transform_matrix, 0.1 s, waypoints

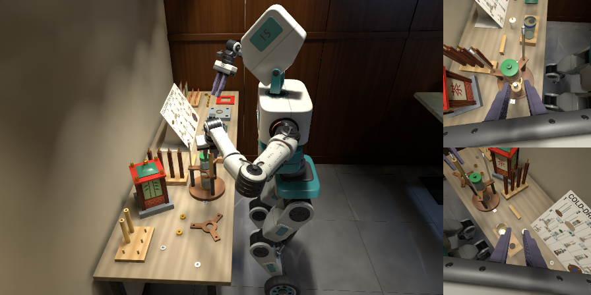R 360 -279 367, 36 35 -87, 71 -71 0, 28. L 356 125 251, 13 -48 -87, -97 -26 0, 34. Base. Camera 214 1249 1060, 7 -83 -56, -100 -6 -3
right matrix: 0.612 0.705 0.357 0.360 0.612 -0.709 0.351 -0.279 0.501 0.004 -0.866 0.367; gripper: 0.028
left matrix: 0.225 -0.966 0.131 0.356 -0.836 -0.260 -0.484 0.125 0.501 -0.001 -0.865 0.251; gripper: 0.034
base: 0.000 0.000 0.000

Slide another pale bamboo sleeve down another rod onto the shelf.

right matrix: 0.613 0.705 0.357 0.360 0.612 -0.709 0.351 -0.279 0.501 0.003 -0.866 0.367
left matrix: 0.229 -0.965 0.131 0.354 -0.836 -0.263 -0.481 0.136 0.498 0.001 -0.867 0.267
